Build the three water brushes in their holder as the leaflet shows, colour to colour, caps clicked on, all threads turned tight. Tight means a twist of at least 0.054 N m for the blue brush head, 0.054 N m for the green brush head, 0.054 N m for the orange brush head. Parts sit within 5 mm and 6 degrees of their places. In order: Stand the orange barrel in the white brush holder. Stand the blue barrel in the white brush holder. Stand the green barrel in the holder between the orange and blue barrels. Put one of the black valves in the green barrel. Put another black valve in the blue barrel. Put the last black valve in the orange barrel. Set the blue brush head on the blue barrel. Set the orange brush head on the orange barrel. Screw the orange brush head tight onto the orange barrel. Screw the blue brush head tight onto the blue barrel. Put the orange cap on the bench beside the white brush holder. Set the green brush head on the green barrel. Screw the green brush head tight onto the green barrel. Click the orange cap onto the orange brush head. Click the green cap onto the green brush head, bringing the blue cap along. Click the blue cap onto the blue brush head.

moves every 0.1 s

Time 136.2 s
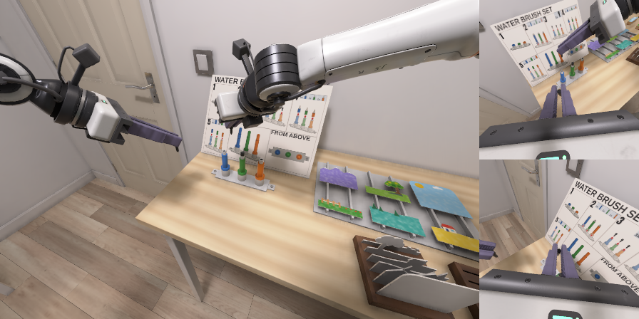C538 R499555364470564571592500538010e586491295 L467555345559565548563500422011e383511249 E488538

R545514474 L540506526500506500500
R543515475e548519486 L540507526500506500500
R538516479e542524489 L540509526501506499500
R530517484499500500500e531519489 L538510526501506499500
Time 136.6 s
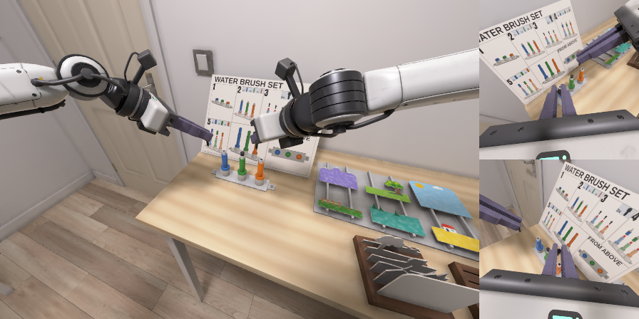C538 R517561353470564570592500539010e606498288 L485559356564564542555500417011e395513265 E488538

R516516491e517514496 L532510522500505500500
R505513497e505512503 L525511517500504500500
R500510500e501510505 L513512509
R499506501e501509504 L503513503
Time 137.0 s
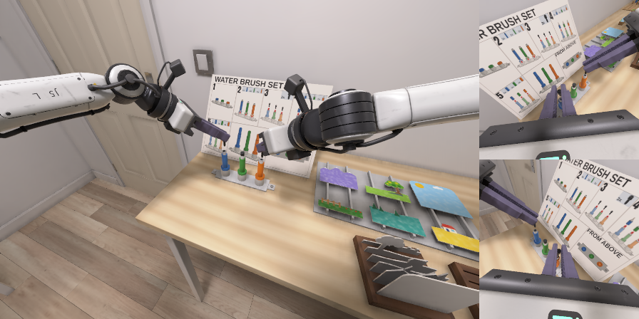C538 R519566352470565570592500539010e610503288 L494564362566565539551499414011e406518275 E488538

R500503500 L499509500
L499506500
R500500500 L500503500
hold
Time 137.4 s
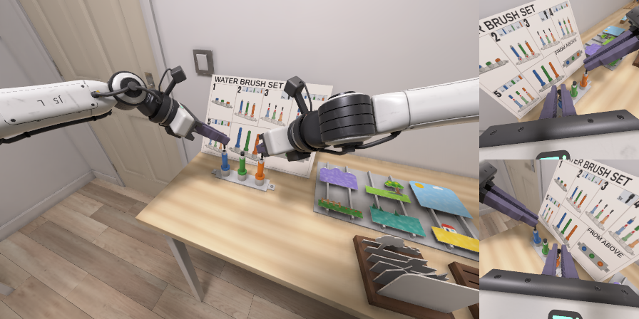C538 R519567352470565570592500539010e611505288 L494566362566564539551500414011e406519275 E488538

hold
R499501500 L499501499
R499503500 L499503499
R499505500 L499506499
R500508500 L500509499
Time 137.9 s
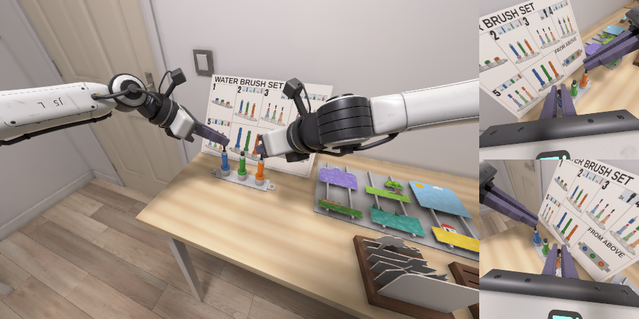C538 R519567352470565570592500539010e610505289 L493567362566564539551500414011e405520275 E488538

R500511500 L500511500
R500512500 L500513500
R500512500 L499514500
R500511500 L499512500
